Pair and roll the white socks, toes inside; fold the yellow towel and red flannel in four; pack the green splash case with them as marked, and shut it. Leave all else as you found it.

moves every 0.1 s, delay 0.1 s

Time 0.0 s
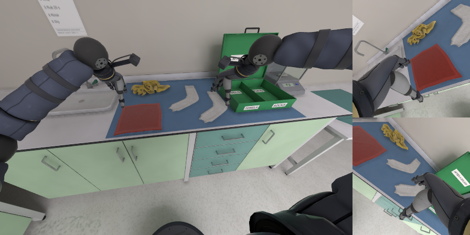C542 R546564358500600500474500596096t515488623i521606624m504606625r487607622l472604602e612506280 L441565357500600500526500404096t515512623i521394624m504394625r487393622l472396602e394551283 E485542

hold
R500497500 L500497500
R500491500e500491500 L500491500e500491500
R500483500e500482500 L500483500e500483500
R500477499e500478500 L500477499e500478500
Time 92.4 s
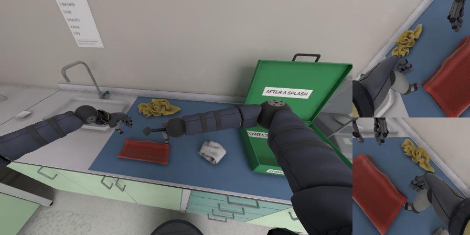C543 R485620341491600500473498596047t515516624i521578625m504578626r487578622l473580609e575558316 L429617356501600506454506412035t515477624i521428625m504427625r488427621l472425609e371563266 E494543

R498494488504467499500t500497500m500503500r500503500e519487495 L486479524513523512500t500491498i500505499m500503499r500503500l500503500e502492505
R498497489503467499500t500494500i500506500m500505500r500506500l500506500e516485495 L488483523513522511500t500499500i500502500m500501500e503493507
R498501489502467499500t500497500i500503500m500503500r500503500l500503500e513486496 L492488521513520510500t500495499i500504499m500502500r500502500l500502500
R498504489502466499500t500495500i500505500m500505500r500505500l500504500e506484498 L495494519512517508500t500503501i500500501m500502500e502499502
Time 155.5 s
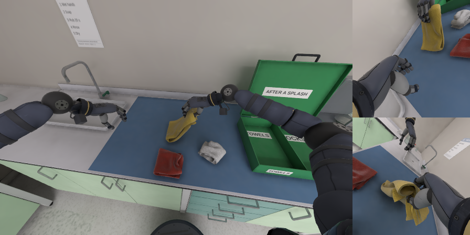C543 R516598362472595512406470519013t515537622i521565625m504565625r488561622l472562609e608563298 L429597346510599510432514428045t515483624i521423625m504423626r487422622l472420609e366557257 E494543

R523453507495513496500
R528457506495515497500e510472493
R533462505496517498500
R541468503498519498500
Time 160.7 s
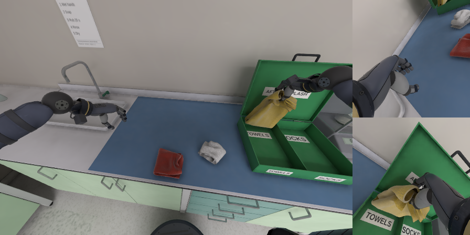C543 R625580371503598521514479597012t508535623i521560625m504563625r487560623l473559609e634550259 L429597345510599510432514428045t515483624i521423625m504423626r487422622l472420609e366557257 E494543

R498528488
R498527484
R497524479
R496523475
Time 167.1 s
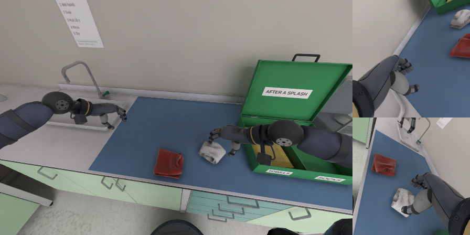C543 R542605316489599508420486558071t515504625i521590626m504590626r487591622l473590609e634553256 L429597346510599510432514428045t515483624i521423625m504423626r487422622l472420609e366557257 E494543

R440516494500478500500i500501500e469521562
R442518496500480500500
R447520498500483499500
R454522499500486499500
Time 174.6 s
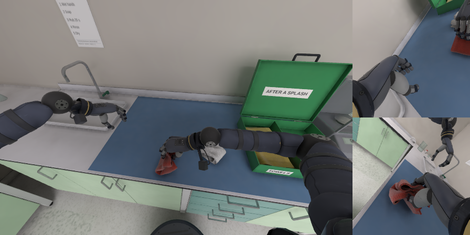C543 R490621314472596504405472512007t517541622i521563625m504563625r487558622l472560609e605576296 L429597346510599510432514428045t515483624i521423625m504423626r487422622l472420609e366557257 E494543

R498507499503510500500
R502500501503514500500t500513495
R511485504500516499500
R520471507497516497500
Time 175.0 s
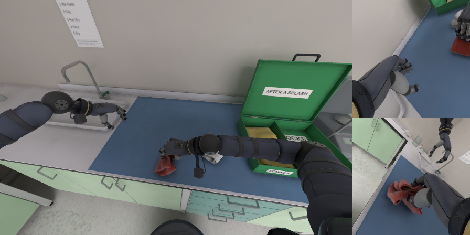C543 R490623314473596511407471525007t517541622i521563625m504563625r487558622l472560609e605583293 L429597345510599510432514428045t515483624i521423625m504423626r487422622l472420609e366557257 E494543

R527464508496516496500i500488497e515477498
R535464510496517496500
R543470513496518498500
R550477516498518499500i499489496m500494498l501499500
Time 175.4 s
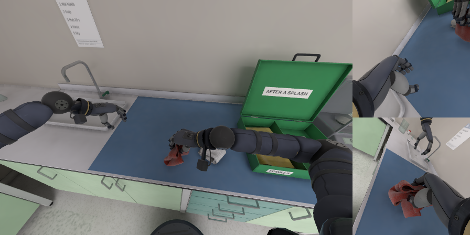C543 R502609318481597512416477548008t516540622i521562625m504563625r487558622l472560609e612575291 L429597345510599510432514428045t515483624i521423625m504423626r487422622l472420609e366557257 E494543

R554481517499518499500
R555483518500519500500
R555484519500519500500
R555485518500519499500
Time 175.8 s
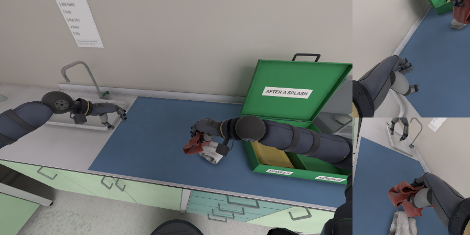C543 R525599326485598515433479571007t515540622i521562625m504563625r487558622l473559609e625565276 L429597346510599510432514428045t515483624i521423625m504423626r487422622l472420609e366557257 E494543

R555486518500518499500
R555490518500517500500
R555494519500516500500
R554497518500515500500
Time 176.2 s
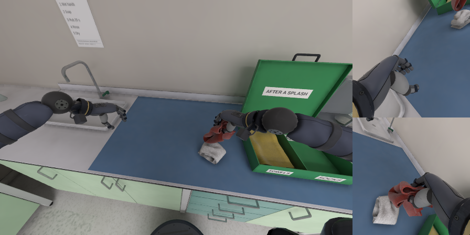C543 R553593335490598519457479588007t515540622i521562625m504563625r487558622l473559609e634554256 L429597346510599510432514428045t515483624i521423625m504423626r487422622l472420609e366557257 E494543

R554499518500515500500
R554500518500515499500
R553501518500514499500
R554500518500514500500
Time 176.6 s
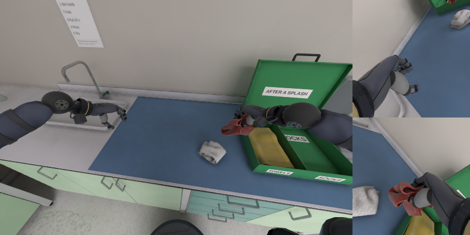C543 R574593342494598520475479595007t514540622i521561625m504563625r487558622l473559609e636550248 L429597346510599510432514428045t515483624i521423625m504423626r487422622l472420609e366557257 E494543

R554500518500515500500
R554500518500515499500
R553500518500514499500r501499499
R551501518500513500500
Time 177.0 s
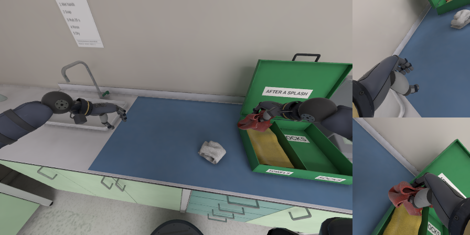C543 R598593350499598520496480598007t514540622i521561625m504563625r487558622l473559609e636547244 L429597346510599510432514428045t515483624i521423625m504423626r487422622l472420609e366557257 E494543

R546505517501512500500
R539510514501509499500
R530516512
R522518510
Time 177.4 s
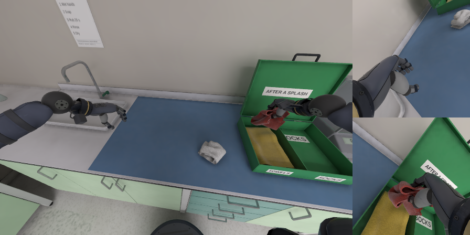C543 R618596357502598520513479597007t513540622i521561625m504563625r488558622l473559609e636548246 L429597346510599510432514428045t515483624i521423625m504423626r487422622l472420609e366557257 E494543

R515514506
R508509503500501500500
hold
R500500500
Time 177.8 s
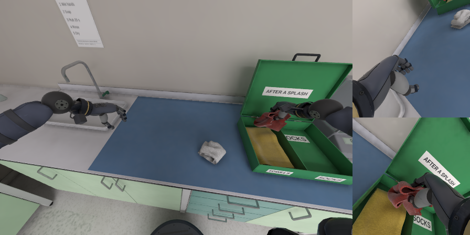C543 R626602360503598520514479597007t513540622i521561625m504563625r488558622l473559609e636550248 L429597345510599510432514428045t515483624i521423625m504423626r487422622l472420609e366557257 E494543

hold
hold
hold
hold
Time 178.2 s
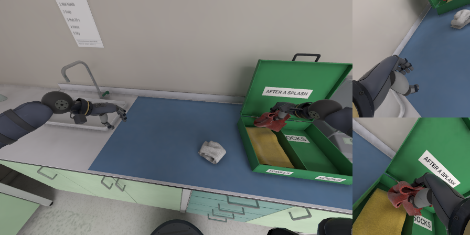C543 R626602360503598520514479597007t513540622i521561625m504563625r488558622l473559609e636550248 L429597346510599510432514428045t515483624i521423625m504423626r487422622l472420609e366557257 E494543

hold
hold
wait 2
R499504500
R498508500
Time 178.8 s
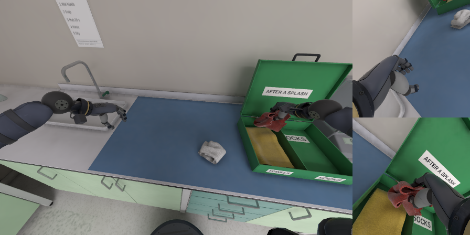C543 R626603360503598521514479597007t513540622i521561625m504563625r488558622l473559609e636550248 L429597346510599510432514428045t515483624i521423625m504423626r487422622l472420609e366557257 E494543

R496515499
R495521497
R495525494
R497525492
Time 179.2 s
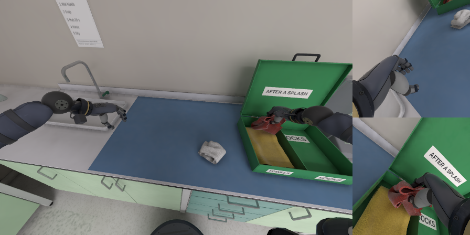C543 R624610359503598521514479597007t513540622i521561625m504563625r488558622l473559609e636551249 L429597346510599510432514428045t515483624i521423625m504423626r487422622l472420609e366557257 E494543

R498523487501500500500
R497519483
R497516478501500500500
R496513475502500500500
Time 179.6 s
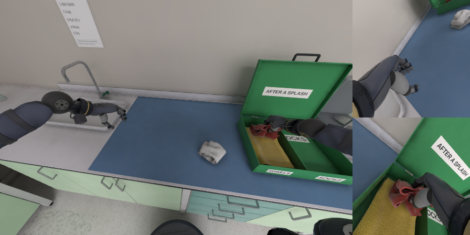C543 R622619353503598522514478597007t513540622i521561625m504563625r488558622l473559609e636550247 L429597346510599510432514428045t515483624i521423625m504423626r487422622l472420609e366557257 E494543

R496511475e502492485
R496510477501500500500e501495485
R497507480
R497506482
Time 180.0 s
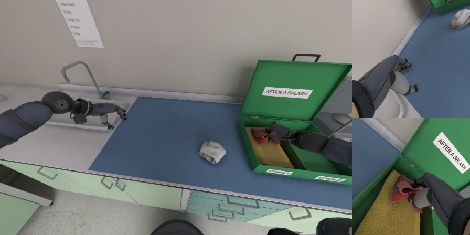C543 R621624343503597524514476596007t513540622i521561625m504563625r488559622l473559609e636546240 L429597346510599510432514428045t515483624i521423625m504423626r487422622l472420609e366557257 E494543

R498503487
R499502491
hold
hold
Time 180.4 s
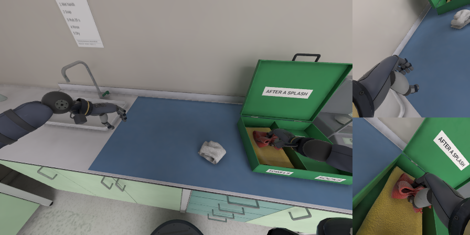C543 R620625338503597524514476596007t514540622i521561625m504563625r488559622l473559609e636544237 L429597346510599510432514428045t515483624i521423625m504423626r487422622l472420609e366557257 E494543

hold
hold
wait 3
R500500499
R500500498
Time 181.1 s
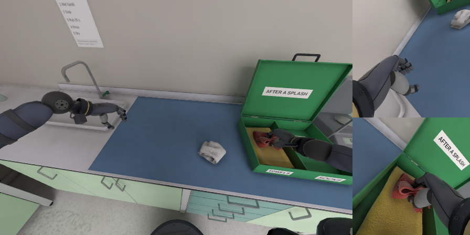C543 R620625338503597524514476596007t514540622i521561625m504563625r488559622l473559609e636544236 L429597346510599510432514428045t515483624i521423625m504423626r487422622l472420609e366557257 E494543

R500500497
R499499496
R499499496499500500500t503509497i500493498m500495499r499500500l500501500
R500499496t502497501i500499500m500500499r500505500l499506500
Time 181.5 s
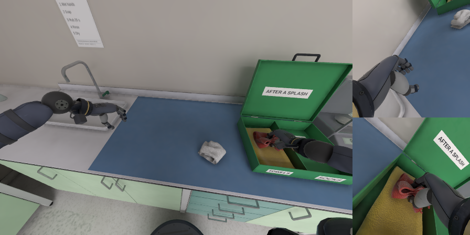C543 R620625336503597523514477596008t514539622i521561625m504563625r488559622l473559609e636543235 L429597346510599510432514428045t515483624i521423625m504423626r487422622l472420609e366557257 E494543

R500499496t501489502i500504500m500503500r500508500l500508500
R499499495499500500500t501490502r500506500l500507500
R499499495t501486501i500509500m500507500r500508500l500509500
R499499496t501493500i500504500m500503500r500503500l500504500
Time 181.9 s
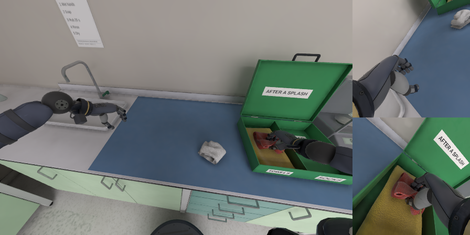C543 R620625334503598522514478597022t515529625i521565625m504566625r487566622l473567609e636542234 L429597346510599510432514428045t515483624i521423625m504423626r487422622l472420609e366557257 E494543

R499499496499500500500t500492500i500507500m500507500r500507500l500508500
R500499496t500498500i500502500m500502500r500503500l500503500
R500498494499500500500t500494500i500507500m500507500r500508500l500508500
R499495492498500500500t500498500i500503500m500503500r500503500l500503500
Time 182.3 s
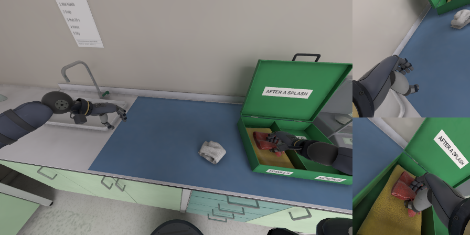C543 R620624333503598521514479597036t515521625i521572625m504572625r487572622l472575609e636541233 L429597346510599510432514428045t515483624i521423625m504423626r487422622l472420609e366557257 E494543

R498490490497500500500t500493500i500507500m500507500r500507500l500506500
R497486487496499501500t500497500i500503500m500503500r500503500l500502500
R495479487496497501500t500492500i500508500m500508500r500508500l501505500
R492472489497495500500t500497500i500502500m500503500r500503500l500503500
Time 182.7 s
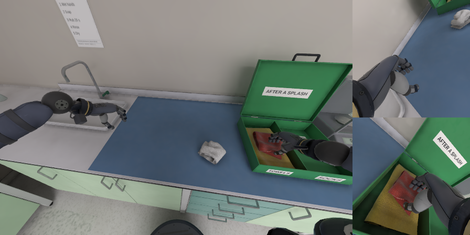C543 R619620328502599516513484598048t515515625i521578625m504579625r487579622l472580609e635537230 L429597346510599510432514428045t515483624i521423625m504423626r487422622l472420609e366557257 E494543

R489466492498493500500t500491500i500508500m500508500r500508500l500509500
R488465495499492500500t500497500i500503500m500503500r500503500l500504500e490468493
R490472498499493500500t500493500i500507500m500506500r500506500l501504500e491474496
R494482499500495501500m500504500l500502499e493481498
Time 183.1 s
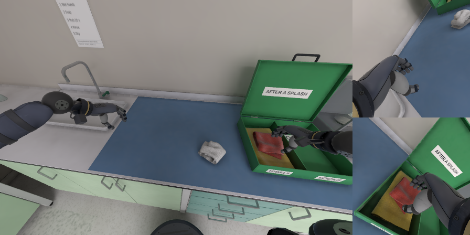C543 R614606325501599514503486599062t515508625i521585625m504585625r487586622l473588610e632524226 L429597346510599510432514428045t515483624i521423625m504423626r487422622l472420609e366558257 E494543

R497492499e496490499
hold
R500500500l499504499
hold
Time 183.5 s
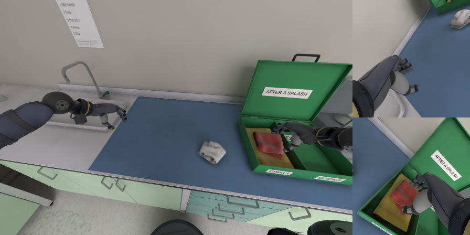C543 R613602324500599514500486599070t515504625i521589625m504589625r487589622l473588610e630519225 L429597346510599510432514428045t515483624i521423625m504423626r487422622l472420609e366557257 E494543

R499500500
R492500499500497500500
R483500498501494500500t500499500
R470500497502489500500t500503500i500497500m500499500
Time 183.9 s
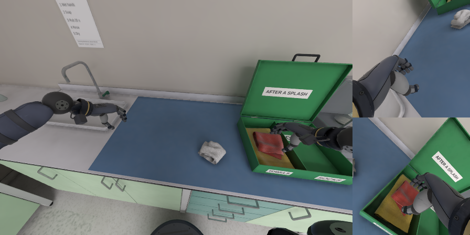C543 R610602324499599514497486599070t515504625i521589625m504589625r487589622l472591609e630519225 L429597346510599510432514428045t515483624i521423625m504423626r487422622l472420609e366557257 E494543

R457500496503484501500t500501500i500499500
R449501495503481501500t500503500i500498500
R446503496503481501500t500500499i500501500
R447508498503481501500
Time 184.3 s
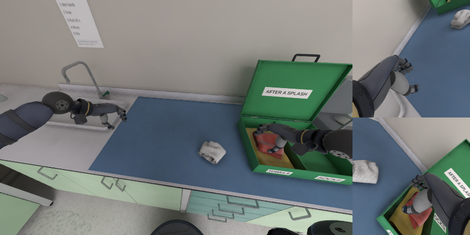C543 R591603322495598518473481595067t515506625i521587625m504588625r487589622l472591609e631521227 L429597346510599510432514428045t515483624i521423625m504423626r487422622l472420609e366557257 E494543

R449514501503481501500t500499500
R451520503502481501500
R452524505501482502500
R455524506501483502500
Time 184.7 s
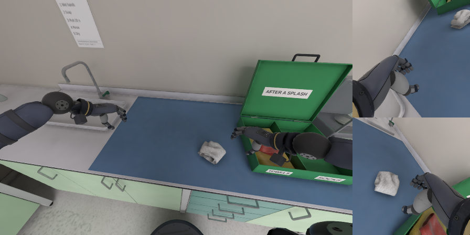C543 R565611323487597518445478580068t515505624i521588625m504588625r487589622l472591609e636538242 L429597346510599510432514428045t515483624i521423625m504423626r487422622l472420609e366557257 E494543

R459521505502485501500
R469515503502489501500
R480509502501493501500
R491505500500496500500
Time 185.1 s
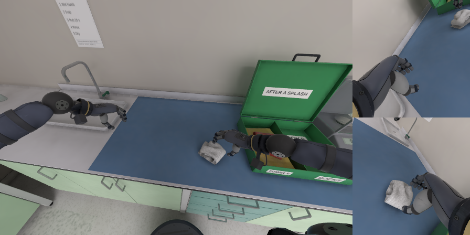C543 R552618325483597518433475570068t515505625i521588625m504588625r487589622l472591609e636553249 L429597345510599510432514428045t515483624i521423625m504423626r487422622l472420609e366557257 E494543

hold
R500500500
hold
R500501500
R500507500
R500516500
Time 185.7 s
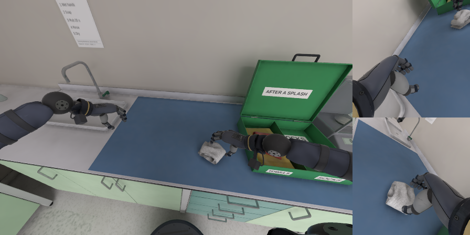C543 R551619325482597517431475568068t515505625i521588625m504588625r487589622l472591609e635557252 L429597346510599510432514428045t515483624i521423625m504423626r487422622l472420609e366557257 E494543

R501526500
R501530500
R500527499
R500520500
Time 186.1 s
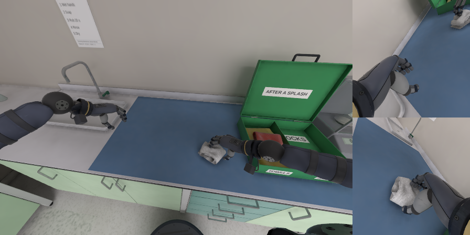C543 R551629325482597517431475568068t515505625i521588625m504588625r487589622l472591609e634562253 L429597346510599510432514428045t515483624i521423625m504423626r487422622l472420609e366557257 E494543

R500511500
R500505500r500497500l500497501
Rt500505500i500497500m500499500r500494500l500494501
R499503500501501501500t501510500i500494500m500497500
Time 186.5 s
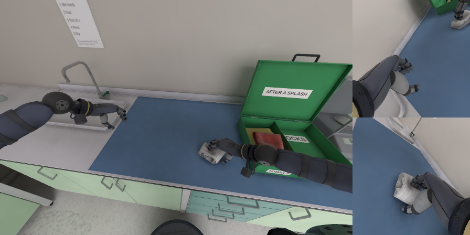C543 R551634325482597517431475568068t515505625i521589625m504588625r487589622l472591609e634565253 L429597346510599510432514428045t515483624i521423625m504423626r487422622l472420609e366557257 E494543

R499503501t501517499i500491500m500495499r500496500l500497500
R498503502501500502500t502519499i500492500m500495500r500497500l500498500
R498502503502500502500t501518497i500489499m500492499r500494500l500495500
R498501502502500502500t499494501i500498500m500497501r500498500l500498500
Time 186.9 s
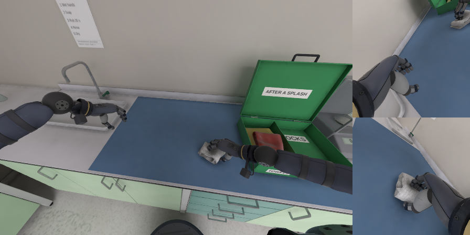C543 R550635326480596519432473568046t516522624i521580625m504584625r487582622l472584610e634566253 L429597345510599510432514428045t515483624i521423625m504423626r487422622l472420609e366557257 E494543

R499500501502500502500t499497501i500499500r500495500l500495499
R499500501502500502500t500500501i500499500m500500501r500495500l500496500
R499501502502500502500t500503500m500498500r500496500l500497500
R498502502502500502500t500499500i500497500m500496500
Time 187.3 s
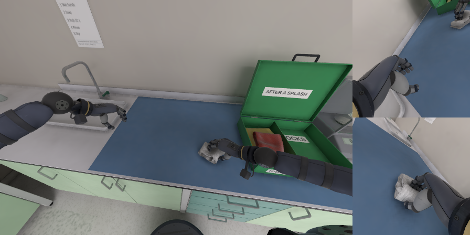C543 R549634326478595522433469567045t515520624i521578625m504581625r487577622l472578609e634567253 L429597346510599510432514428045t515483624i521423625m504423626r487422622l472420609e366557257 E494543

R498502502502500502500m500495500
R498502502502500503500t500501500i500496500m500495500r500497499l500497500
R498503503503500503500m500495500
R499504503503500503500t501505500i500499500m500499500r500496500l500496500
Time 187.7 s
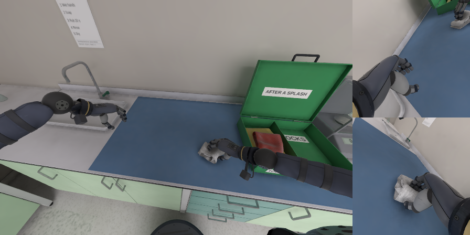C543 R549634327475593525434464566042t515518624i521575625m504577626r487575622l472577609e634567252 L429597346510599510432514428045t515483624i521423625m504423626r487422622l472420609e366557258 E494543

R498504503503500503500t501514498i500495499m500497499l500497500
R497505504504500504500t502522495i500491498m500495498r500498500
R497504504504500504500t502521494i500490498m501494498r500498500l500498500
R499502502504500504500t501515496i500491499m501494499r500497500l500497500
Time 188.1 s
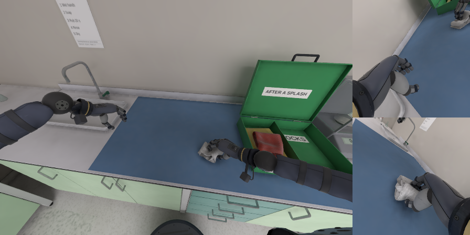C543 R548635328470591529435458564028t515529623i521570624m504573625r487571622l472573609e633570250 L429597346510599510432514428045t515483624i521423625m504423626r487422622l472420609e366557257 E494543

R498501501504500504500r500497500l500497500
R499501501503500503500i499491499m500495500r500497500l500497500
R499502502502500502500t502510497i499490498m500494499r500496500l500497500
R499502502501500502500t502511497l500497500
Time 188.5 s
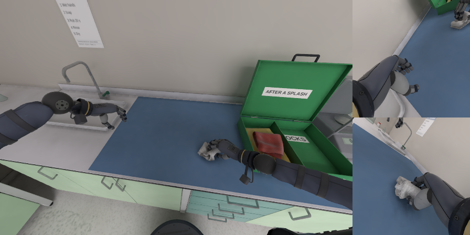C543 R547635329466588534438452562019t515536621i521568625m504570625r487568622l472570609e632574248 L429597346510599510432514428045t515483624i521423625m504423626r487422622l472420609e366557258 E494543

Ri500490498m500494499r500497500l500497500
Rt502512497
Ri499489497r500497500l500498500
Rt502513496i499489497m500494498
Ri499488497m500493498r500497499l500498500
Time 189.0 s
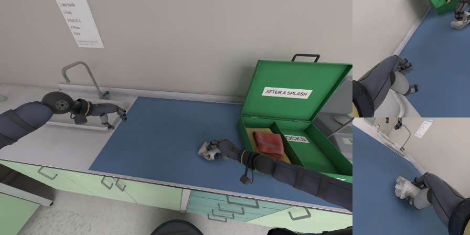C543 R547635329464586535439450561017t514536622i521567625m504568625r487564622l472565610e632575247 L429597346510599510432514428045t515483624i521423625m504423626r487422622l472420609e366557257 E494543

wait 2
Rt503514496r500498500
hold
Rl500499500
Rt502514495i499488496
Rr500498500
hold
R500500501i500488497m500493498
R499497501
R498491502
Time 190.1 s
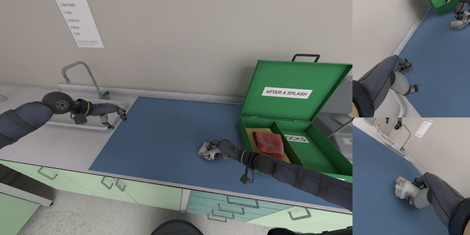C543 R547634329464587535439450561015t514536622i521566625m504567625r487562622l472563609e632575247 L429597346510599510432514428045t515483624i521423625m504423626r487422622l472420609e366557257 E494543

R498483503t503515495r501498499
R498477503i499488497l500499500
R497474502
R498476501i499488496r500498500
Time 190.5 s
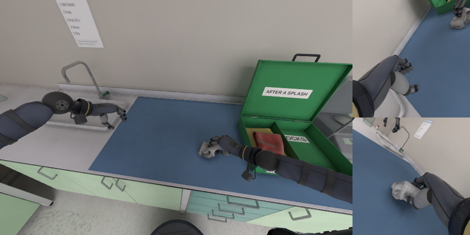C543 R546627330464587535439450561014t514536623i521565626m504565625r488562622l472562609e633571248 L429597345510599510432514428045t515483624i521423625m504423626r487422622l472420609e366557257 E494543

R499483501t503516494i500487496m501494498
R499490501
hold
Rr500498499
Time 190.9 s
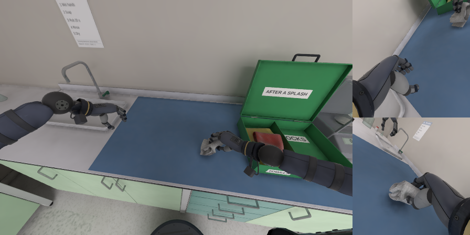C543 R546620330464587535439450561014t515536623i522565625m504565625r487561622l472562609e634565249 L429597346510599510432514428045t515483624i521423625m504423626r487422622l472420609e366557257 E494543

Rl500499500
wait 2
R503492501500502499500
R507482502499504499500
R513469503497506498500
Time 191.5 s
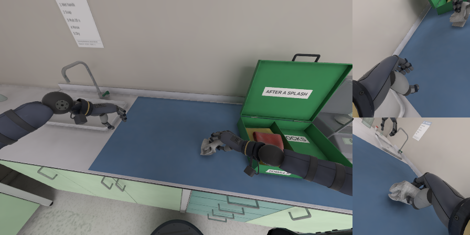C543 R546619330465587535439451562014t515536623i522565625m504565625r487561622l472561609e635565248 L429597345510599510432514428045t515483624i521423625m504423626r487422622l472420609e366557257 E494543

R517459504496507496500
R521457505496508496500
R530460507496511497500
R540471507496511498500
